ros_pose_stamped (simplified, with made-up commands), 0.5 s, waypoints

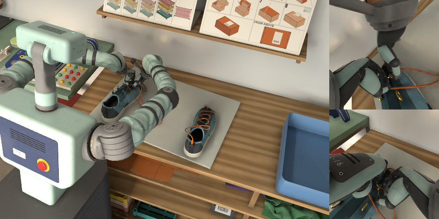R 627 -1 71, -49 41 -77, 87 12 -48, 6, tips 15 26 91, 15 52 92, 5 37 59. L 628 21 76, -8 -9 -99, -100 -1 8, 0, tips 15 -33 91, 16 -43 92, 6 -38 53. Base. Camera -445 -619 1123, 66 28 -70, 43 -90 5
right_pose: {position: {x: 0.6266, y: -0.0005, z: 0.0711}, orientation: {x: -0.661, y: -0.670, z: 0.028, w: 0.337}}
right_gripper: {position: 0.0058}
right_thumb: {thumb_x: 0.0149, thumb_y: 0.0261, thumb_z: 0.0910}
right_index: {index_x: 0.0149, index_y: 0.0520, index_z: 0.0916}
right_middle: {middle_x: 0.0054, middle_y: 0.0369, middle_z: 0.0592}
left_pose: {position: {x: 0.6280, y: 0.0210, z: 0.0761}, orientation: {x: 0.710, y: -0.702, z: 0.003, w: 0.062}}
left_gripper: {position: 0.0000}
left_thumb: {thumb_x: 0.0149, thumb_y: -0.0326, thumb_z: 0.0909}
left_index: {index_x: 0.0158, index_y: -0.0435, index_z: 0.0923}
left_middle: {middle_x: 0.0055, middle_y: -0.0381, middle_z: 0.0527}
base: {forward: 0.0000, left: 0.0000, turn_left: 0.000}

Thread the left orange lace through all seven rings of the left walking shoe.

right_pose: {position: {x: 0.6267, y: -0.0021, z: 0.0713}, orientation: {x: -0.659, y: -0.671, z: 0.023, w: 0.338}}
right_gripper: {position: 0.0056}
right_thumb: {thumb_x: 0.0150, thumb_y: 0.0262, thumb_z: 0.0910}
right_index: {index_x: 0.0149, index_y: 0.0520, index_z: 0.0913}
right_middle: {middle_x: 0.0054, middle_y: 0.0369, middle_z: 0.0618}
left_pose: {position: {x: 0.6278, y: 0.0263, z: 0.0776}, orientation: {x: 0.710, y: -0.701, z: -0.001, w: 0.060}}
left_gripper: {position: 0.0004}
left_thumb: {thumb_x: 0.0159, thumb_y: -0.0406, thumb_z: 0.0860}
left_index: {index_x: 0.0178, index_y: -0.0355, index_z: 0.0873}
left_middle: {middle_x: 0.0055, middle_y: -0.0381, middle_z: 0.0526}
base: {forward: 0.0000, left: -0.0001, turn_left: 0.000}
